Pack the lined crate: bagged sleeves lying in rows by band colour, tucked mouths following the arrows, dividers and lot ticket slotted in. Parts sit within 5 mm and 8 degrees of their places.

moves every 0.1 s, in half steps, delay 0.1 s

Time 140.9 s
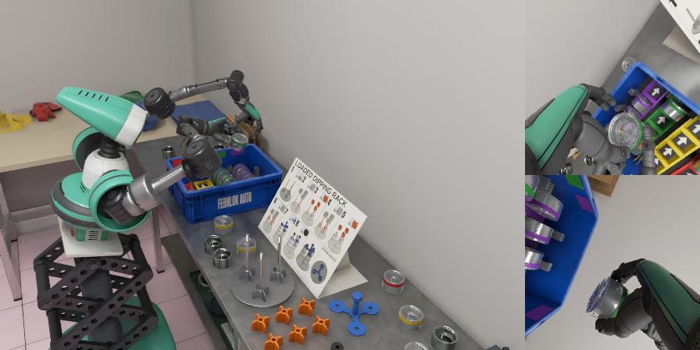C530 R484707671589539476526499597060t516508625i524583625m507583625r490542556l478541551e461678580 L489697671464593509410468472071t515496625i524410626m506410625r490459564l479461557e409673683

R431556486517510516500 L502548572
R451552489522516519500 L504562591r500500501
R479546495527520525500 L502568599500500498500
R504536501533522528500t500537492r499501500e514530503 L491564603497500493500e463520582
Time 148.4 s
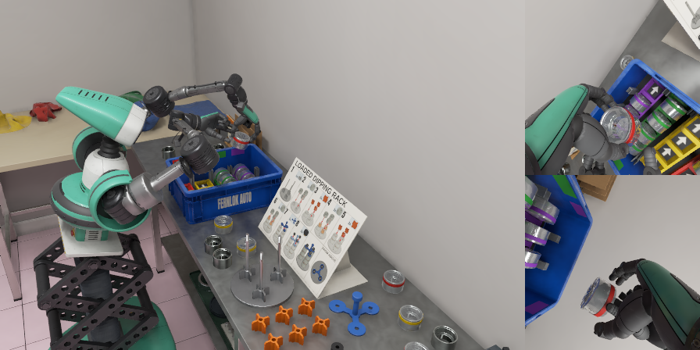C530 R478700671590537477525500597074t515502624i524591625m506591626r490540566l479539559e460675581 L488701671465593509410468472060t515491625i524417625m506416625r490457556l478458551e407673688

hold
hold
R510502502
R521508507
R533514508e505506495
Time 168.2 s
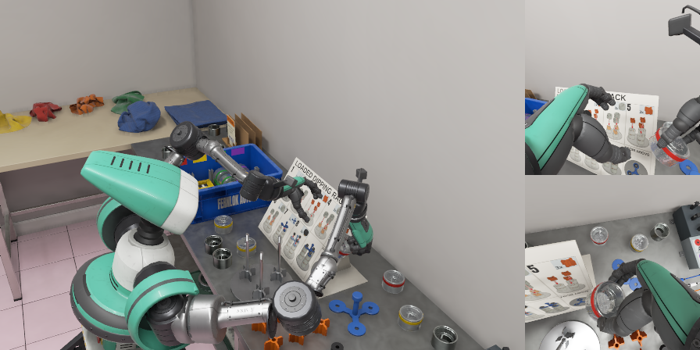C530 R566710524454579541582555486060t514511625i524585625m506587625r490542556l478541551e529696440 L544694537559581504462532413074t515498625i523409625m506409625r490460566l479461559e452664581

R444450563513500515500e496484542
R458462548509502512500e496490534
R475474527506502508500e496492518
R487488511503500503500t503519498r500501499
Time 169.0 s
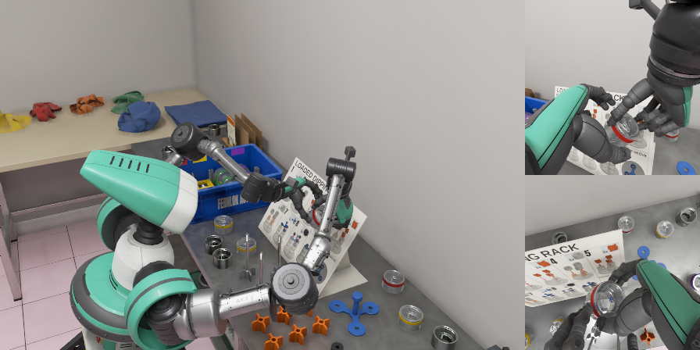C530 R554700538447569549576565491060t515511625i524585625m506587625r490543556l478541551e528692450 L545694537559580504463532413074t515498625i523409625m506409625r490460566l479461559e453664579

L498500502
L503508507
L508518512
L517532516
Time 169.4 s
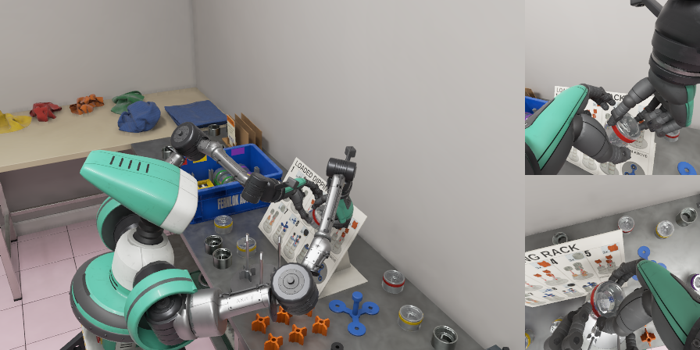C530 R554700538447569549576565491060t515511625i524585625m506587625r490543556l478541551e528692450 L545695538559580504463532413074t515498625i523409625m506409625r490460566l479461559e453664580

L521538517
L518532512
L511518505
L506508501
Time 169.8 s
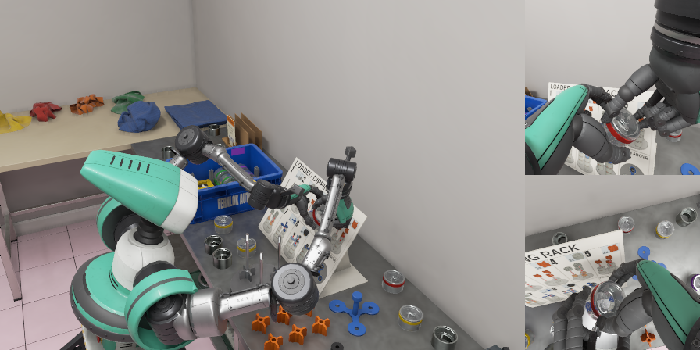C530 R555700538447569549576565491060t515511625i524585625m506587625r490543556l478541551e528692450 L549702541559581504462532413074t515498625i523409625m506409625r490460566l479461559e456668581

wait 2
Lt500498500i500503500m500503500
Lt500496500i500505500m500505500
Lt500496500i500505500m500505500
Lt500496500i500505500m500505500
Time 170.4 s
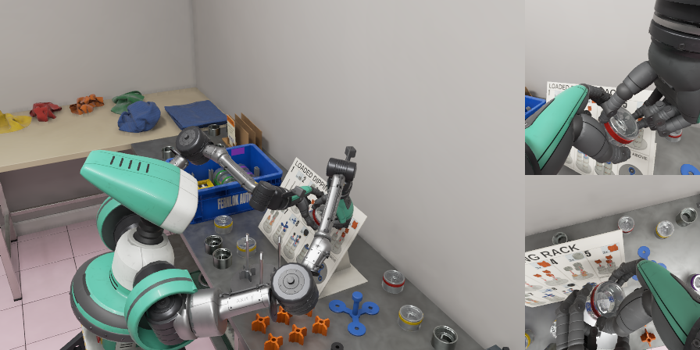C530 R555700538447569549576565491060t515511625i524585625m506587625r490543556l478541551e528692450 L550703541559581504463532413070t515496625i523411625m506411625r490460566l479461559e456668581

Lt500496500i500505500m500505500
Lt500496500i500505500m500505500
Lt500494500i500503500m500503500
Lt501480499i500509500m500508499r500500498l500500498
Lt502467495i499515499m500514497r500500497
Lt502465494i499517498m500516496l501500497
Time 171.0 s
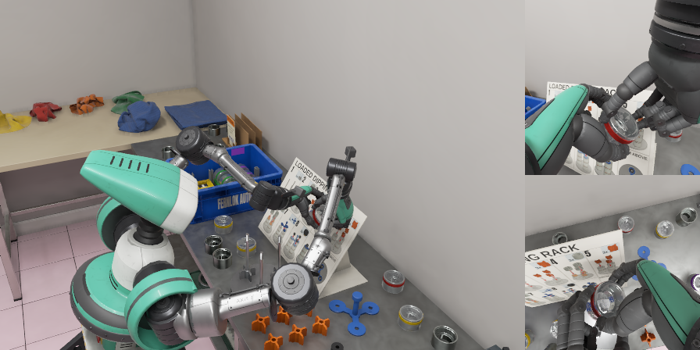C530 R555700538447569549576565491060t515511625i523585625m506587625r490543556l478541551e528692450 L550702541559580504463532413060t515491625i524416625m506416625r490460564l479461558e456668581

Rt501519497m501489499 Lt502465493i499519498m499519496r500500497
Li499520498r500500497l501499498
Lt503465493l500500498
Lr500500497l500500498
hold
R498498500t501514498i499492500m500491499 Lr500499497l500499498
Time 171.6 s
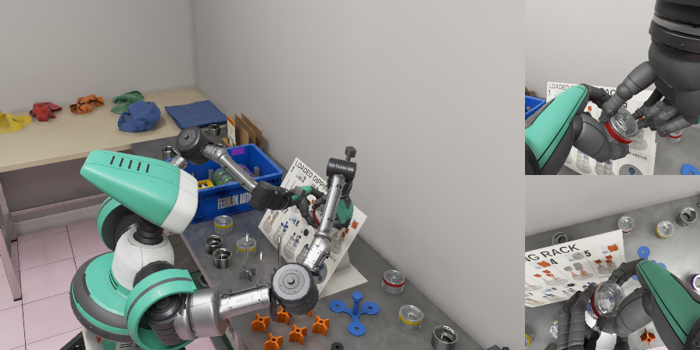C530 R555700538447569549576565491060t515512624i524586625m506587625r490543556l478541551e528692450 L550702541559580504463532413059t515491625i524416626m506417625r491460559l479460554e456668581

Rt500505500i500497500m500497500
Rt500499500i500501500m500501500
Rt500499500i500501500m500501500 Lr499499498l500499498
Rt500498500i500502500m500502500
Rt500498500i500502500m500502500
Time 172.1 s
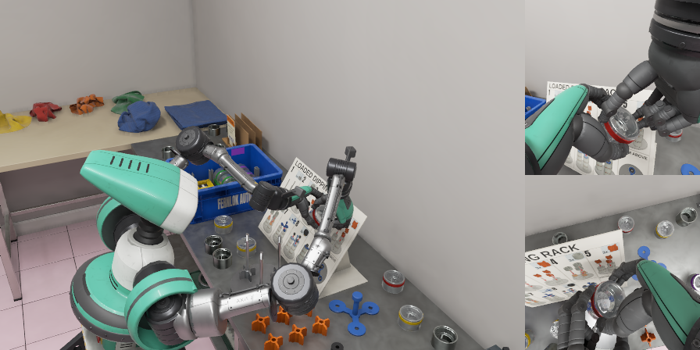C530 R555700538447569549576565491064t515510624i524588625m506589625r490543556l478541551e528692450 L550703541559581504463532413059t515491625i524417626m506417625r490459557l478459552e456668581

Rt500496500i500503500m500503500 Lm500517496r500498499
Rm500503500
R498498498
R504496493t500497500i500499500m500499500r500498502l500499501
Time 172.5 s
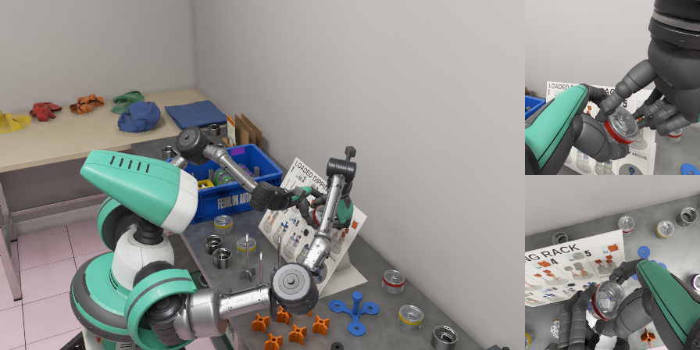C530 R555700538447569549576565491070t515507624i524591625m506593625r490543556l478541551e528692450 L550703541559581504462532413059t515492625i524417626m506417625r490457556l478459551e456668581

R508494483498500500500m500497500r500499504l500499503 L496496501
R516500465497500497500m500496500r500497505l501498506 L490496508500502502500
R523510444495500493500t500497500i500501500m501500500r500499506 L479498520501504504500
R525528419492498490500l500499503 L461500542500506508500e459498544
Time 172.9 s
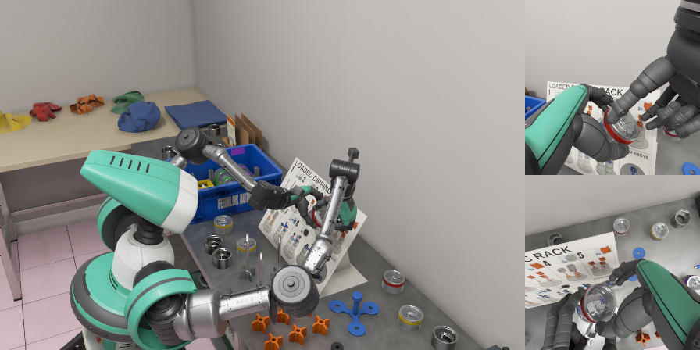C530 R558700531448571548577563490071t515504624i524590625m506590625r490540561l479539556e528693446 L548703543558581504461532414059t515492625i524417626m506417625r490457556l478459551e455668584

R524544403489498487500r500500504l500500502 L442504563501508515500e438502564
R524556395487498485500l500500502 L428506582502512519500e420512578
R524558395485498484500r500500502 L419508592503514523500e407520581
R524562397482498479500l500500502 L414508595503514523500e400530578
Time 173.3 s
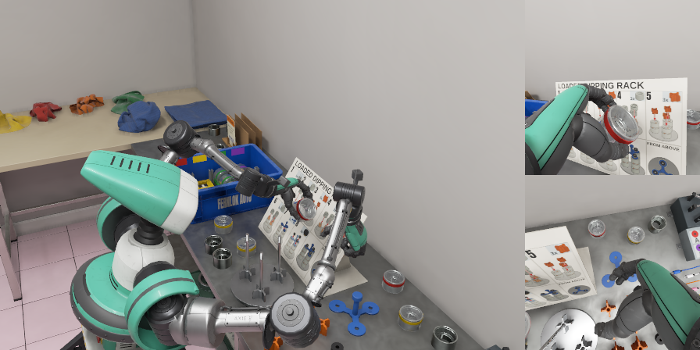C530 R563712510456580540583553486074t515502624i524591625m507592625r490540565l479539558e527699428 L534705559547588501450527418059t515492625i524417626m506417625r490457556l478459551e439671599

R521564398479498475500r500500501 L414508595503514523500e398538569
R519566400474498469500 L414508595502514525500e398544559
R519568400469498466500 L415510593502514525500t504463492i498518497e399548547
R519568402469498464500 L415510593502516527500e403554537
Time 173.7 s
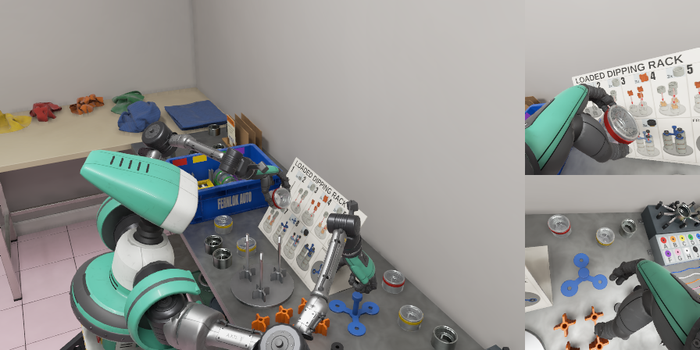C530 R567725491471592527591535480074t515502624i524591625m507592625r490540566l478539560e522703415 L519707576534594498439521423059t515492625i524417626m506417625r490457556l478459551e423677610

R516570403473498467500 L415510593504516528500e409556528
R516570403476498472500 L415510591504516528500e419560520
R514570405479498477500 L414512589503518530500e429562514
R512562421484498482500 L413514591503518531500
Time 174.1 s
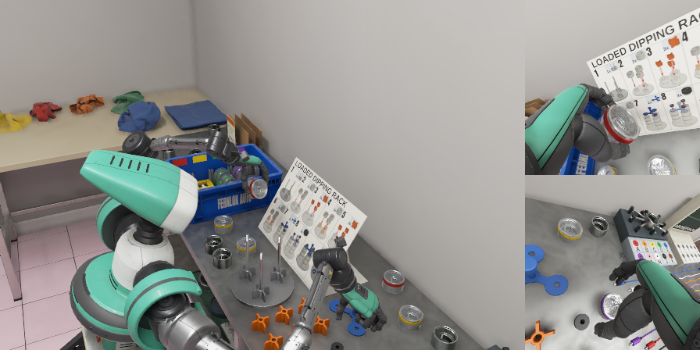C530 R572742467493600506597508477074t515502624i524591625m507592625r490540566l478539560e510710397 L498711598512599498426507433059t516491625i523416625m506417625r490457556l478459551e400693618

R510546441489498487500 L415510591503518530500
R504532464494500492500 L413512591503518530500
R502518482 L414512589503518530500
L414514589503518530500t501464493
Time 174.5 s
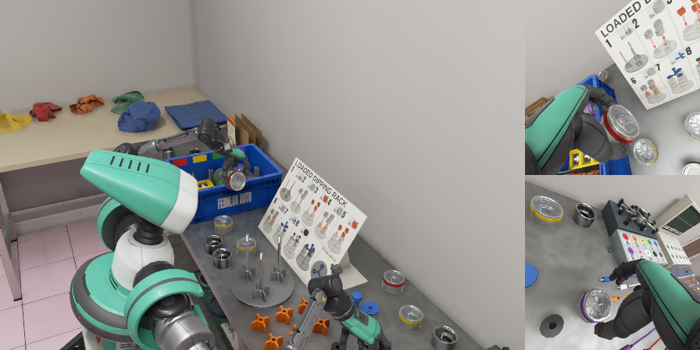C530 R573749458500600500597500477074t515502624i524591625m507592625r490540566l478539560e504712392 L480714618491600499418492443059t516491625i523416625m506417625r490457556l478459551e389703618

L416514589504518528500
R500500500 L416518589504516526500
L418524590505514524500
L420532590504510519500
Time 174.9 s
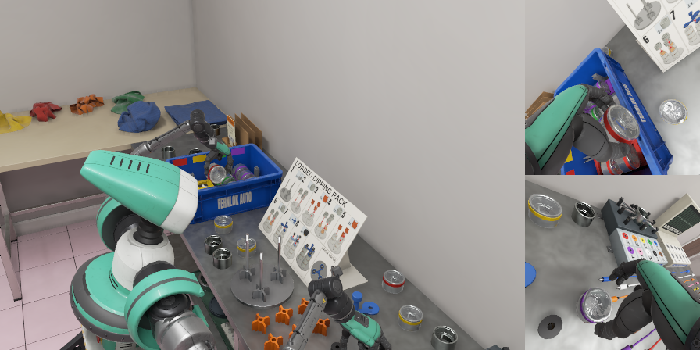C530 R573750458500600500597500477074t515502624i524591625m507592625r490540566l478539560e504712392 L462719637473596504415478452059t516491625i523416625m506417625r490457556l478459551e382710616

L424536591503508515500
L424542591502508511500
L424544589502506511500e478528487
L424544589504506509500e484526488
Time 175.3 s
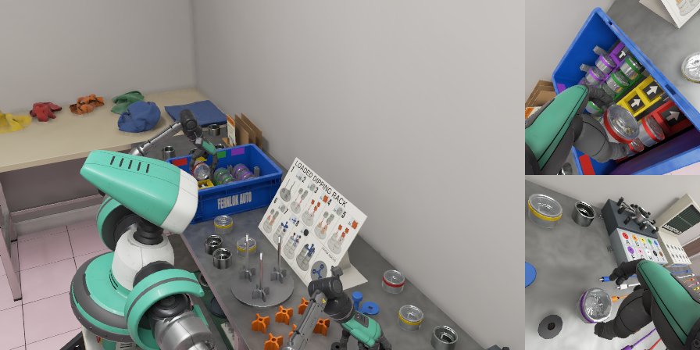C530 R573750458500600500597500477074t515502624i524591625m507592625r490540566l478539560e504712392 L448727654466594506414472457059t516491625i523416625m506417625r490457556l478459551e377714614

L426544588504506509500e486520491
L435542577502506509500e490514491
L445544561502504509500
L464534539
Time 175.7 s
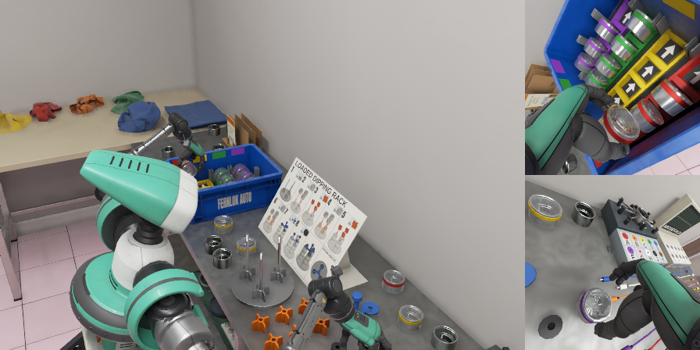C530 R573750458500600500597500477074t515502624i524591625m507592625r490540566l478539560e504712392 L433737672461592508415467460059t516491625i523416625m506417625r490457556l478459551e374718612

L481524520
L494510507
L498502500t500464493m500517496
hold
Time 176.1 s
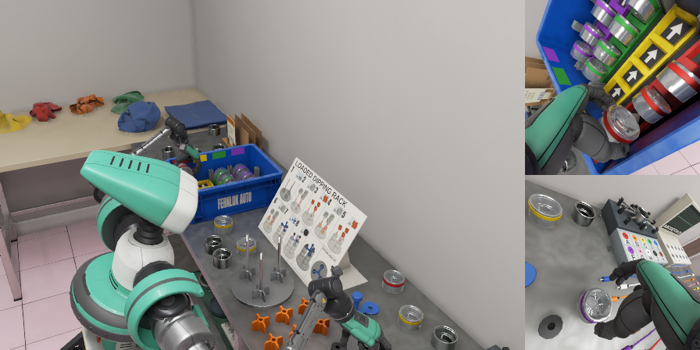C530 R573750458500600500597500477074t515502624i524591625m507592625r490540566l478539560e504712392 L429742676459591509415466460059t516491625i523416625m506417625r490457556l478459551e372720611

hold
hold
hold
L502494498
R499500496 L502492498
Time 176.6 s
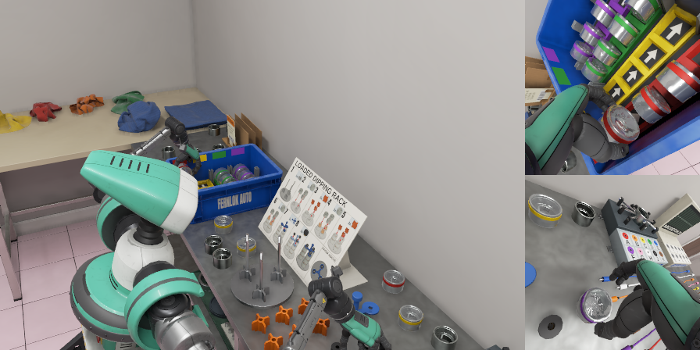C530 R573750458500600500597500477074t515502624i524591625m507592625r490540566l478539560e504712392 L429742676459591509415466460059t515491625i523417625m506417625r490457556l478459551e372720611

hold
R500500498
hold
hold
R498516502 L502514502502504502500
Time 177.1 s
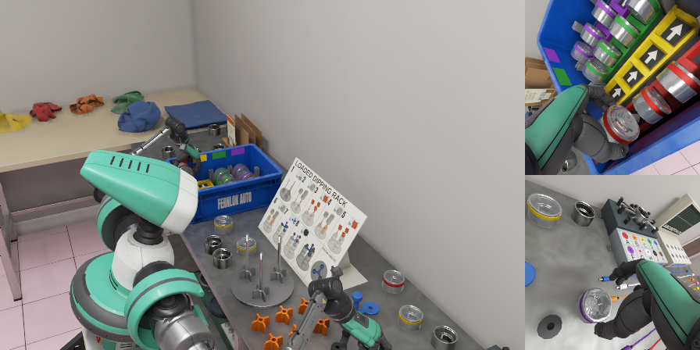C530 R573750458500600500597500477074t515502624i524591625m507592625r490540566l478539560e504712392 L429741676459591509415466460059t515491625i523417625m506417625r490457556l478459551e372720611

R497532503 L503534505
R497544503 L498554508502504500500
R500546502 L498558510
R500534500 L498548508500502500500
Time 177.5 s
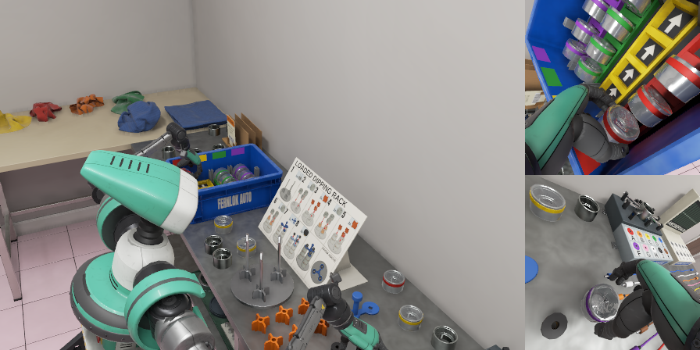C530 R573757459500600500597500477074t515502624i524591625m507592625r490540566l478539560e504713392 L429750678459591511414466461059t515491625i523417625m506417625r490457556l478459551e371721610

R500516500t500502500i500497500m499497500 L502528502t502472496i499514499m500513497
Rt500505500i500494500m499495500 L502512500t500490500i500504500m500504500
Rm500495500 L502504498t500499500i500499500m500499500
Rt500504500i500495500m500495500 Lt500501500i500498500m500498500
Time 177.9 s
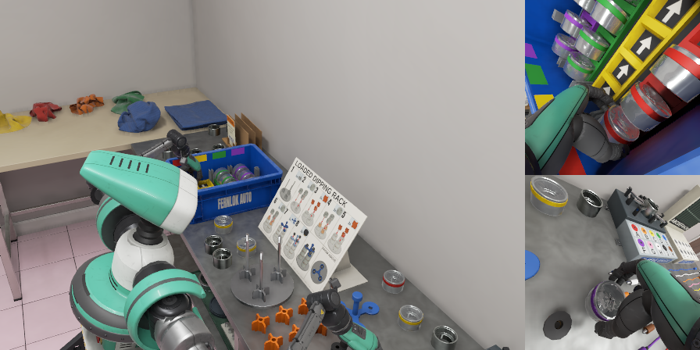C530 R573760459500600500597500477067t515506624i524587625m506588625r490540566l478539560e504713392 L429756679459591511414466462060t515492625i523416625m506417626r490457556l478459551e370722609

Rt500504500i500499500m501500500 Lt500502500i500498500m500497500
Rt500504500m500501500 Lt500503500i500497500m500497500
Rt500501500i500499500m500499500 Lt500505500i500496500m500496500r500501501l500501501
Rt501507500i499495500m500495499r500500499l501500499 Lt500502500i500498500m500498500r500501502l501503503
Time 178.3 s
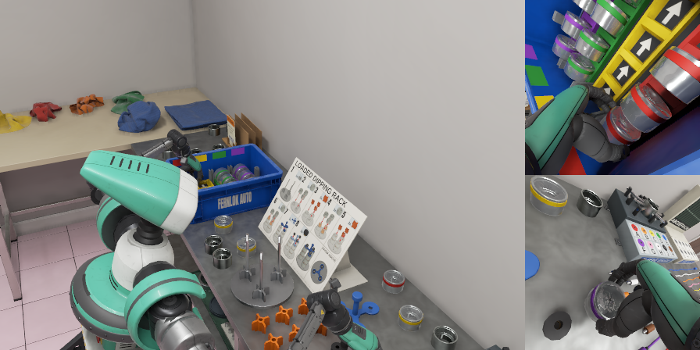C530 R573760459500600500597500477064t515508624i524586625m506587625r490540566l478539560e504713392 L430755678459591511414466462067t515495625i523413625m507414625r490457556l478459551e370722609

Rt501514499i499491500m500491499r500500497l501500497 Lt500500499r500502506l500502505
Rt501519499i499489500m500490499 Lt500498500i500501500r500501504
Rr500500497 Ll500500503
Rt501520498i499489499m500490498r500500497l501500498 Lt500499500r500502503
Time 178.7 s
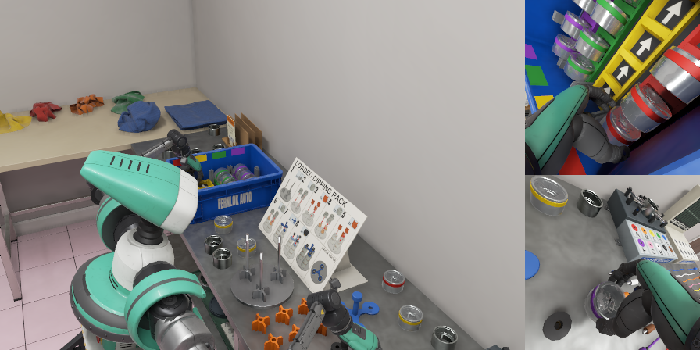C530 R573760459500600500597500477060t515509625i524584626m506585625r490540563l479539557e504713392 L430755678459591511414466462067t515495625i523412625m507412625r490459561l478461556e370722609

R498498500l501500498 L500498500r500502504l501500502
R500490500r500500497l500500498 L502490500
R499478504r500500497l500500498 L504478499r500500502l501500502
R496458518502500502500 L512462491r500499501l500500502
R488442534505500507500r499501498l500501498 L523450479500498498500t500503500i500497500m500497500r500499501
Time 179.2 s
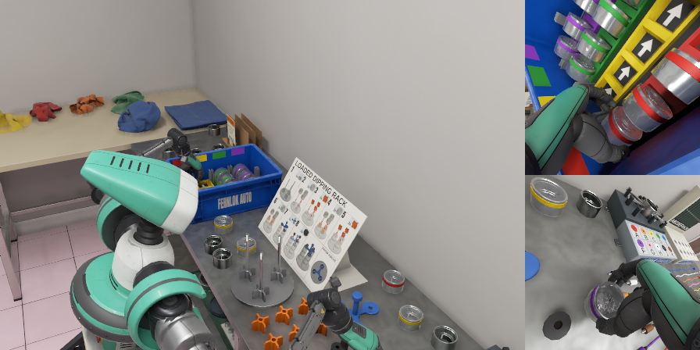C530 R573758459499600500597501477060t515509625i524583625m506584625r491540559l479539554e505713392 L430752678459591511414466462067t515494624i523413625m507412625r490461565l479461558e371721610

R483430558509500512500e534480530 L540440458499498496500i500496500m500496500r500499501
R478428579515502516500 L556438437497498493500t500503500
R477428593518502521500r500501499l500501499 L565440421497496493500
R473430599519502523500 L571444414498494491500
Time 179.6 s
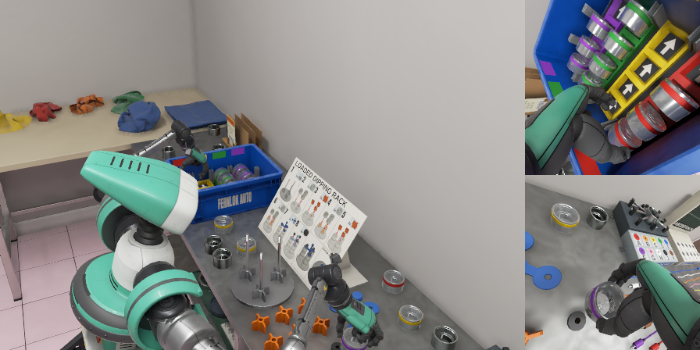C530 R569744473490599509596512476060t515509625i524583625m506584625r490541558l479540552e514709401 L440740668462592510413469461073t515497624i523409625m507409625r490460566l478461559e373718612

R475428599523502526500 L572446410496496491500
R477428599524502530500r500501499l500501499 L570446409496496491500
R480426598526502531500e535470572 L572444410496496491500
R480424598526502531500 L572444410496494491500
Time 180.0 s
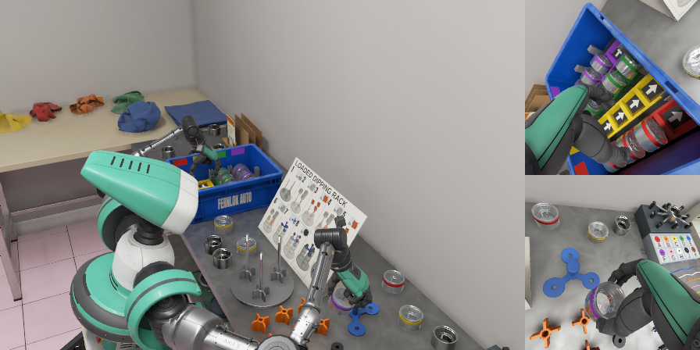C530 R564732492474594523593531478060t515509625i524583625m506585625r490541557l478541552e521705412 L453730651467594508413473459074t515497624i523409625m507409625r490460566l478461559e377715613

R480426598524502528500 L573444408496496491500
R479430600521502525500 L571446407496496491500
R477430601518502521500 L572446410496494491500e551450512
R477432601517502516500 L572448410495492487500e550446507
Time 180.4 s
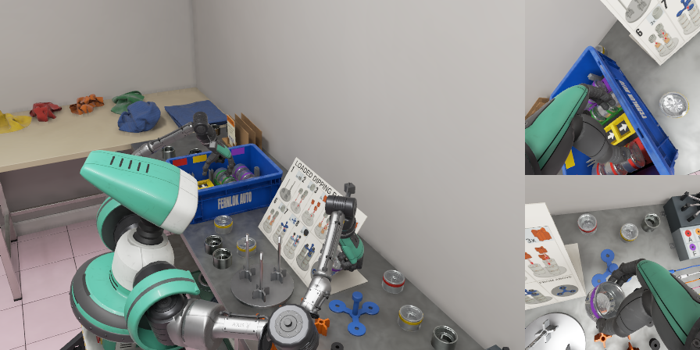C530 R560714516455580540583554485060t515509625i524583625m506585625r490542556l478542551e528698434 L470718629473596505413478456074t515497624i523409625m507409625r490460566l478461559e388704618

R477438593515500514500 L571452407495490478500e538452503
R480450579511500513500 L569460407492486472500e535462500
R485460556508502508500 L571462406490482465500e529466498
R490474533507502506500 L571468404487478458500
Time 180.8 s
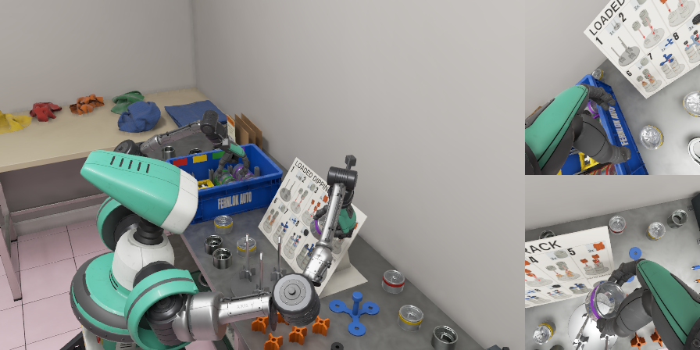C530 R555702535447571547577563491060t514509625i524583625m506585625r490542556l478542551e528693449 L485709609489599499414490449074t515497624i523409625m507409625r490460566l478461559e396695618

R495486513 L570470401486478456500
L570474401486478454500
L571474404488476454500
L571476404488476456500e550456489
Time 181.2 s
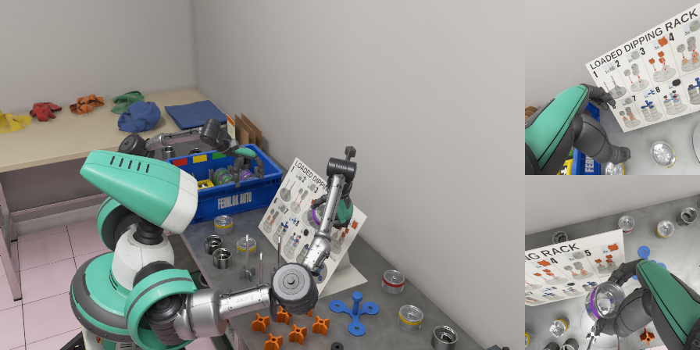C530 R554700538446569548576565491060t514509625i524583625m506585625r490542556l478542551e528692451 L499703591517598491422507438074t515497624i523409625m507409625r490460566l478461559e401691617

L572480402487478458500e562448481
L572484400489480460500e575448476
L574492400488482462500e590450467
L578496401490482465500e601450455
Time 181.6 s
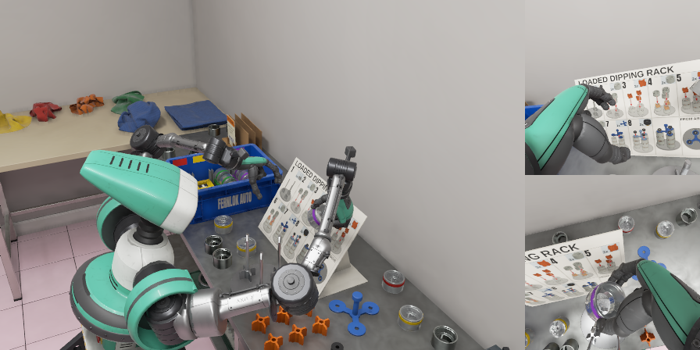C530 R554700538447569549576565491060t514509625i524584625m506585625r490542556l478542551e528692451 L515699570546588488437523425074t515497624i523409625m507409625r490460566l478461559e414681614

L578500403491482467500e608454443
L575502404491484467500e607464434
L564500416492486472500e593474435
L550500434493490478500e575484441
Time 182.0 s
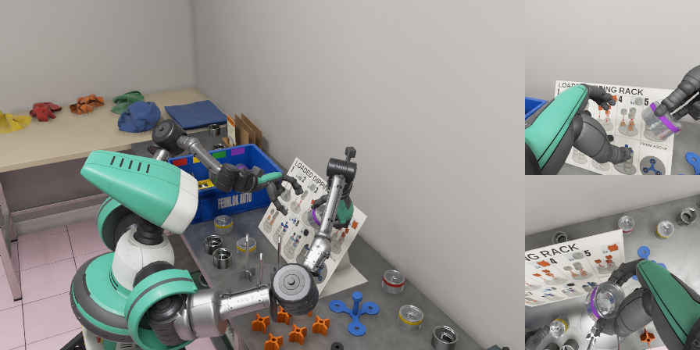C530 R555700538446569549576565491060t514509625i524584625m506585625r490542556l478542551e528692451 L534699548569572490455531416074t515497624i523409625m507409625r490460566l478461559e441670598

L530500458495494485500
L515500479498496491500
L506500493
hold
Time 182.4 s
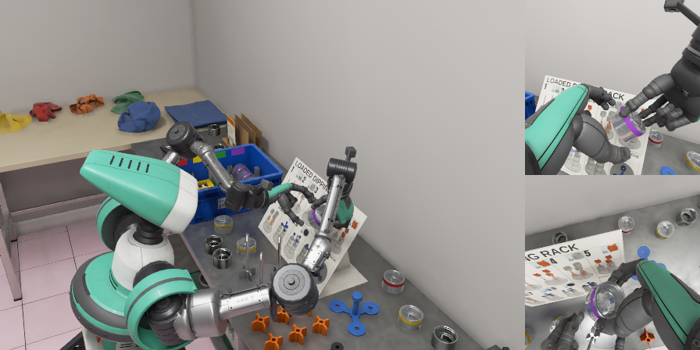C530 R555700538446569549576565491060t514509625i524584625m506585625r490542556l478542551e528692450 L540699540575565491462532413074t515497624i523409625m507409625r490460566l478461559e447669593

L498498500
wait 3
R498496500 L498500500
L496502501
hold
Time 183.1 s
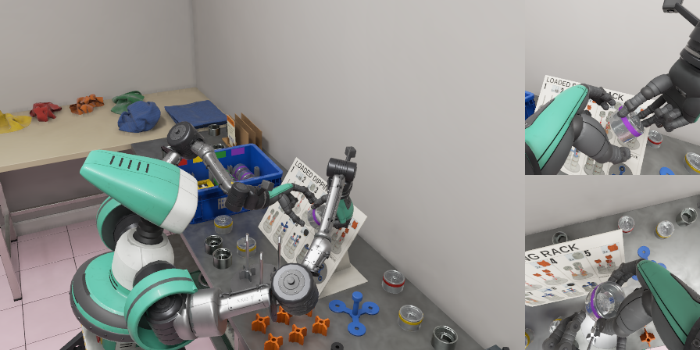C530 R555700538446569549576565491060t514509625i524584625m506585625r490542556l478542551e528692450 L540699539576565491462532413074t515497624i523409625m507409625r490460566l478461559e448669592

hold
hold
L509502504
L519506506
